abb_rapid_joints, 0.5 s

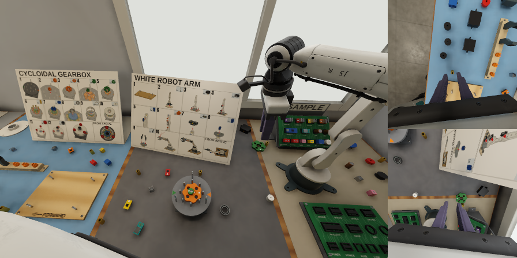R joints 101 12 -100 67 -86 92 -43, 565 -98 135, 8 -15 -99, 99 11 6, 27. L joints 81 133 -91 109 93 -81 -81, 116 621 69, 0 0 -100, 84 54 0, 28. Torso joints 320. Base. Head 18 44. Camera 148 25 493, 69 22 -69, 31 -95 0
T_ROB_R: MoveAbsJ [101.3,12.4,-100.4,67.4,-85.5,91.6,-42.6], vmax, fine, tool0;
T_ROB_R: g_MoveTo 27.2;
T_ROB_L: MoveAbsJ [81.2,133.3,-91.2,109.3,93.1,-80.8,-81.3], vmax, fine, tool0;
T_ROB_L: g_MoveTo 28.3;
Set_torso [319.9];
Set_base [0.0,0.0,0.0];
Set_head [17.9,43.6];

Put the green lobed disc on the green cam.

T_ROB_R: MoveAbsJ [98.4,7.7,-103.1,57.4,-90.3,88.4,-62.0], vmax, fine, tool0;
T_ROB_R: g_MoveTo 74.0;
Set_base [-0.1,0.0,0.0];
Set_head [17.8,43.6];
